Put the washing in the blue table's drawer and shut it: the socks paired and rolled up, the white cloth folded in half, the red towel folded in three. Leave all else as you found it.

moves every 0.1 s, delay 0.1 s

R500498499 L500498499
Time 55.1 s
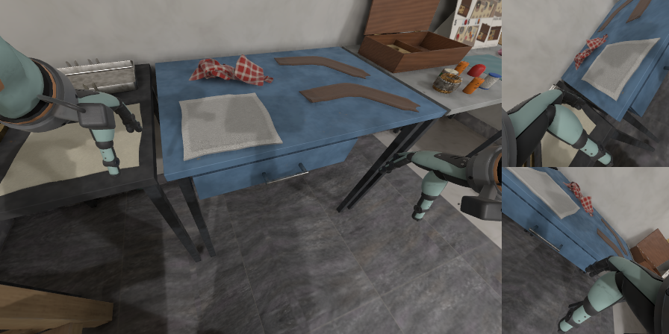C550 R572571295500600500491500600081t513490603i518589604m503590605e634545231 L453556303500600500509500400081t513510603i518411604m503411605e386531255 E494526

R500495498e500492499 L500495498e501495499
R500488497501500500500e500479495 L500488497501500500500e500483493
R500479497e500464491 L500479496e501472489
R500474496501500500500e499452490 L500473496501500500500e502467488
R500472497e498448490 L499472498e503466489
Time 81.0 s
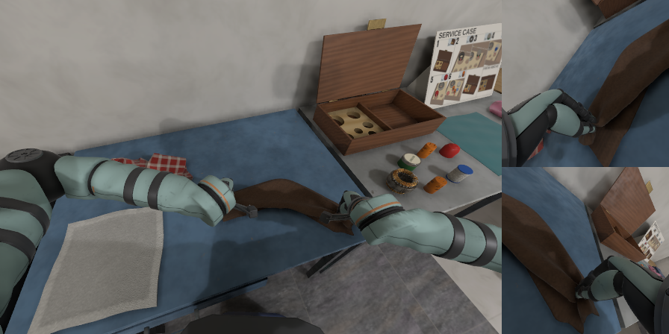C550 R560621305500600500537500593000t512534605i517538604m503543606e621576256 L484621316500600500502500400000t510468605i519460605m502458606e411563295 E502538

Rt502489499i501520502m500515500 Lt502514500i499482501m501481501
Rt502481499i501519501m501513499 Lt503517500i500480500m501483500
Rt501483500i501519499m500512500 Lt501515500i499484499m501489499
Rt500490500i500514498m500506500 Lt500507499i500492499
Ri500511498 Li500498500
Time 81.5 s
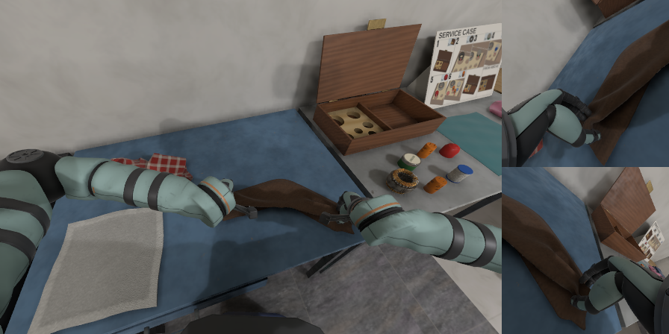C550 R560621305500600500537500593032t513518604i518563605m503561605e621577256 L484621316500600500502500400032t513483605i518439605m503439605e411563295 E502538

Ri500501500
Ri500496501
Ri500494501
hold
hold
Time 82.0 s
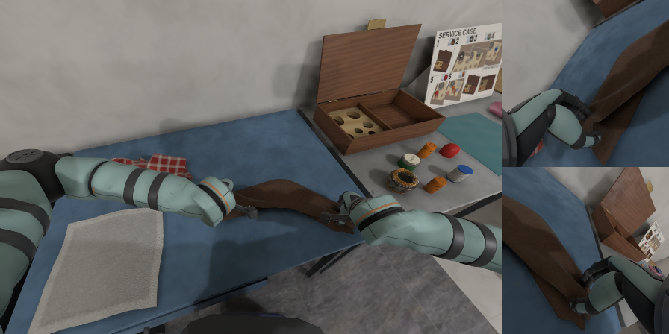C550 R560621305500600500537500593032t513517604i518562605m503561606e621577256 L484621316500600500502500400032t513483604i518439605m503438605e411563295 E502538

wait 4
R499499499
hold
hold
hold
R500490500 L500490500
R500482500500499500500i500501500m500501500 L499482500500501500500i500499500
R501483499501494500500 L498483499500506500500
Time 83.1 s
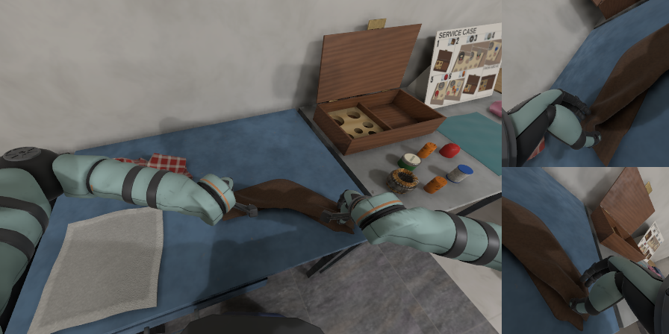C550 R560617305500600500536500593032t513517604i518562605m503561606e622574256 L484617316500600500502500400032t513483604i518439605m503438605e410561295 E502538

R502487498501488500500t500499500m500502500 L497487499501511500500t500501500i500498500m500498500
R502491497500485500500i500501500 L498491499501514499500
R502494497500483500500t500498500i500502500m500502500 L498494498501517499500t500502500i500498500m500498500
R502495498501482500500 L498496499501517500500
R502495498501482500500t500498500i500502500m500502500 L498496499500517500500t500502500i500498500m500498500
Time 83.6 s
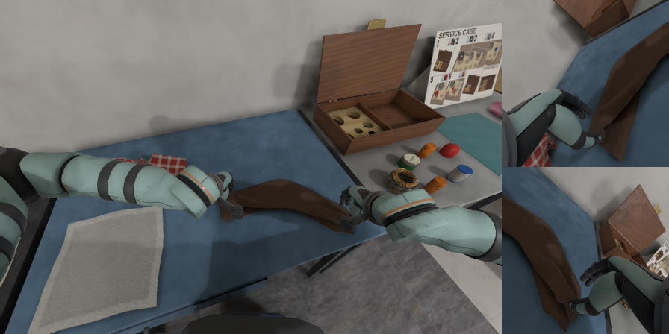C550 R561613305500600501508499600036t513515604i518564605m503564606e628567249 L483613316500600502475502403036t513485604i518436605m503436605e402559291 E502538

R502496497501482500500t500498500 L498495498500517499500
R502496497501482501500t500497500i500502500m500502500 L497495498501517499500t500502500i500498500m500498500
R502495497501482501500t500498500 L497496498501518499500e486492491
R502495497501482500500t500498500i500502500m500502500 L497496499501517499500t500503500i500498500m500498500
R503496497500482500500 L497496499501517499500
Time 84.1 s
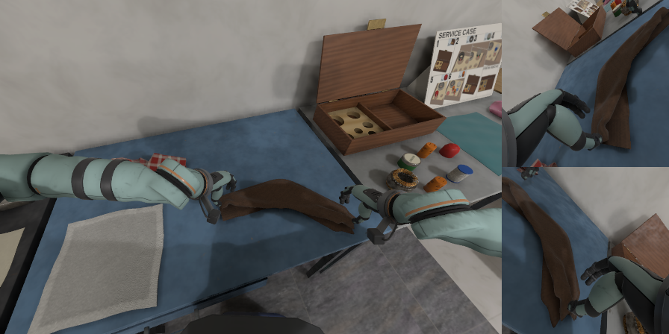C550 R563612304499600502477497597041t513513604i518566605m503566606e631559242 L482612315502600502447503415040t512487604i518434605m503434605e396556287 E502538

R503496497500482501500t500498500i500502500m500502500 L497496498500517500500t500503500i500498500m500498500
R502495497501482501500 L497496498500517500500
R502495497501482500500t500498500i500502500m500502500 L497496498500518500500i500498500m500498500
R503496497501482500500t500498500 L497496498500518500500
R503496497501482500500t500498500i500502500m500502500 L498496498501517499500t500502500i500498500m500498500
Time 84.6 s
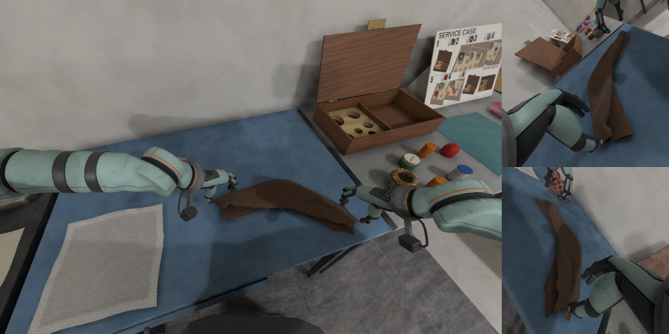C550 R564610303497600503442496581046t513511604i518568605m503569606e633547236 L480610315503600502420503441046t512490604i518432605m503431605e390551283 E502538

R503496497501482500500t500498500 L497496499501517499500
R502496497501483500500t500498500i500502500 L497495499501517500500i500498500m500498500
R502496498501485500500 L498495499501514500500
R502496498500488500500 L498497498500511499500
R500497498500493500500 L499498499500506499500
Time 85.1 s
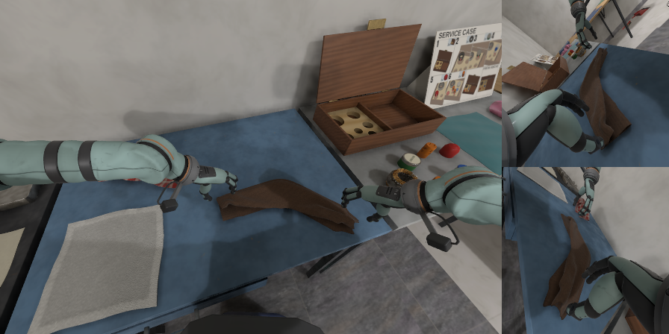C550 R566609302496600503422495563049t512508605i518570605m503570606e633544235 L479608315505600502407505464049t512491604i518430605m503429605e389547282 E502538

L500498499500502500500
hold
hold
R499513500 L501513502
R498526501 L502527504
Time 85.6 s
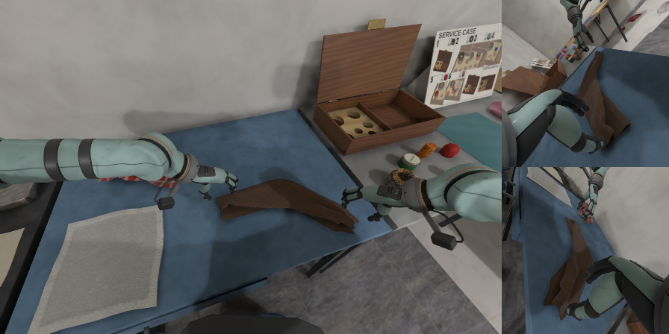C550 R566611302496600503420495559050t512508605i518571605m503570606e633546236 L480611315505600502406505467049t512491604i518429605m503429605e389549283 E502538

R498528501 L502529505
R499524501 L502524504
R499518499 L501518500
R499512498t500503500i500497500m500497500 L500512498t501496500i500503500m500503500
R498505499t500505500i500495500m500494500 L501506499t501494500i500505500m500505500
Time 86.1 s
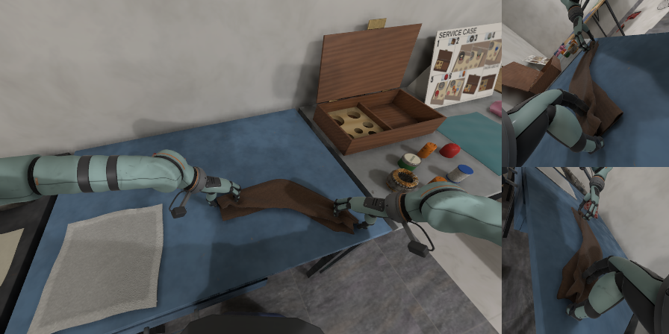C550 R565623302496600503420495559050t512508605i518571605m503570606e633555238 L481623317505600502406505467049t512491604i518429605m503429605e392556284 E502538

R497501500t500505500i500495500 L501502500
R498501502t500505500i500495500m500495500 L502502501t500495500i500505500m501505500
R498501502t500504500i500495500m500495500 L502502501t500496500i500505500m501505500
R498501501t500504500i500495500m500495500 L502502500i500505500m500505500
R498501501t500504500i500495500m500495500 L502502500t500497500i500505500m500505500
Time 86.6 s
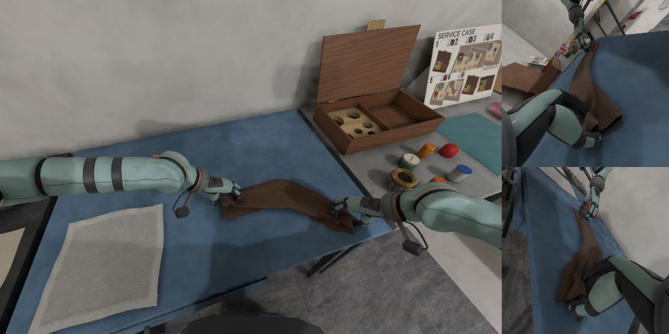C550 R564623304496600504420494559037t513514605i518564605m503563605e632557240 L482623318506600502406506467036t513484604i518435605m504436605e393558285 E502538

R498501501t500504500i500495500m500495500 L502502500t500497500i500505500m500504500
R498501501t500504500i500495500m500495500 L502502500t500497500i500504500m500504500
R498501501t500505500i500496500m500495500 L502502501t500497500i500504500m500504500
R498500501t500505500i500496500m500495500 L502502501t500497500i500504500m500504500
R498500502t500505500i500496500m500495500 L502502500t500497500m500504500
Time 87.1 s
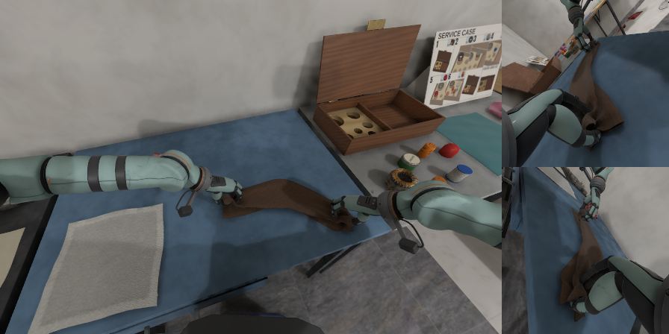C550 R562623305496600504420494559025t513520605i518557605m503556605e632559241 L484623319506600502406506467026t513481604i518442605m503442605e394558286 E502538

R498501502t500505500i500496500m500495500 L502502500t500497501i500503501m500504501
R497501501t500505500i500496500m500495500 L503501500t500496500i500503501m500504501
R497500501t500505499i500496500m500496500 L503501500t499496500i500503501m500504501
R498500501t500505500m500496501 L502502501t499494499i500504500m500505500
R498500501t500505500i500497501m500496501 L502502500t500495500i500504500m500505500
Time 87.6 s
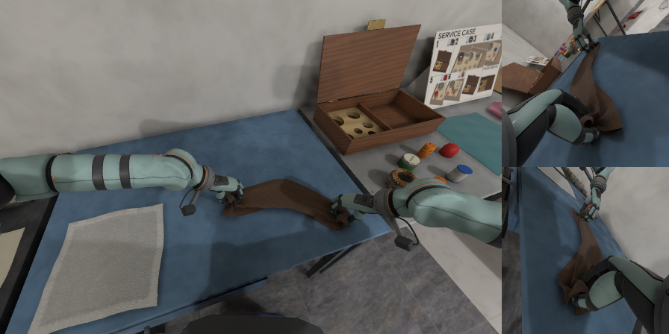C550 R561623306496600503420494559013t513525604i518551605m503550605e632560242 L486623319506600502406506467016t513477605i518448605m503448605e395558287 E502538

R498500501i500497501m500496500 L502502500t500495500i500503500m500505500
R498501501t500506500i500497501m500495500 L502502500t500496500i500503500m500504500
R498501501t500507500i500495500m500495500 L501502500t500495500i500503501m500505500
Rt499507499i500495500m500495500 Lt500494500m500505500
Ri500494500m500494500 Lt500493499i500503500m500505500
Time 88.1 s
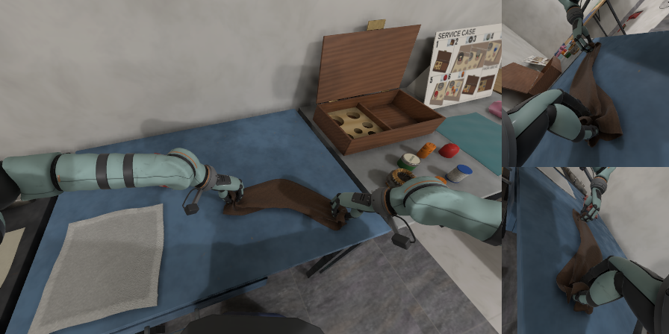C550 R560623307496600503420495559003t513529606i518545606m503544606e631561243 L487623320506600502406506467007t512474605i518454605m503455606e397559288 E502538

Rt499503499i500494499m500494500 Lt500497499i500505500m500506500
Rt500510497i499495498m501497498 Li500505500m500501500
R500500500t501519494i499491496m501495497 Lt501492498i500502499m501503499
R498494501497500496500t502526491i498487495m501494496 L498502499501500499500t501483495i499506496m501505497
R494485503495500493500t502526490i498485494m501493496 L498500499502500496500t502476492i499510494m501507496
